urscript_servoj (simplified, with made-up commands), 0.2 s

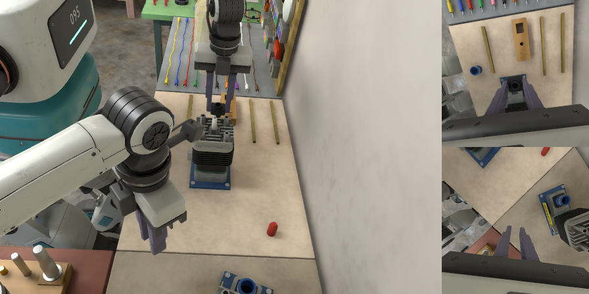R joints 123 79 -113 126 -80 94 7, 340 -340 138, 0 0 -100, 63 -78 0, 22. L joints 99 24 -96 99 -82 87 -16, 440 69 109, 0 1 -100, 100 1 0, 37. Torso joints 279. Base. Camera 417 -621 644, 4 71 -70, 100 2 8
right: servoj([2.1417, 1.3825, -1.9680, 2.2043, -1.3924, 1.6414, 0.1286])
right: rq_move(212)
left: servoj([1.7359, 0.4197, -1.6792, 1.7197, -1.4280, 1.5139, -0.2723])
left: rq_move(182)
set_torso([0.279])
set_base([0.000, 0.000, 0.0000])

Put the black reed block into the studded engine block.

right: servoj([2.1419, 1.3829, -1.9677, 2.2047, -1.3916, 1.6415, 0.1287])
left: servoj([1.7098, 0.3206, -1.6815, 1.6856, -1.4477, 1.4884, -0.2071])
left: rq_move(205)
set_base([0.000, 0.000, 0.0004])
